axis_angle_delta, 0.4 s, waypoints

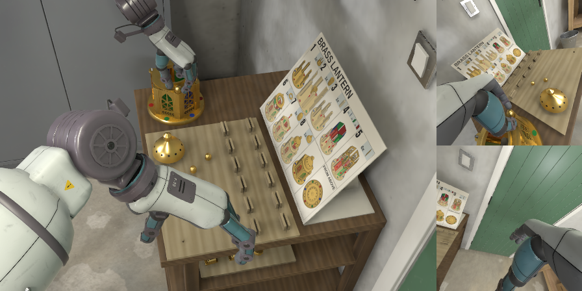R 492 -487 428, 0 -1 -100, 90 -44 0, 119, tips 21 -14 152, 30 130 154, 6 130 155. L 634 158 141, -2 0 -100, -79 62 2, 11, tips 21 -36 153, 23 -80 155, 9 -54 93. Base. Camera 382 -878 1109, 22 62 -75, 95 -32 2

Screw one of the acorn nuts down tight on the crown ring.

right position: 0.1 -0.1 0.0; thumb: 0.0 0.0 0.0; middle: 0.0 0.0 0.0
left position: 0.1 0.0 0.2; rotation: 0.01 -0.02 1.00 38.3; gripper: 1.2; thumb: 0.0 0.0 0.0; index: 0.0 0.2 0.0; middle: 0.0 0.0 0.0
base: 0.0 0.0 0.0
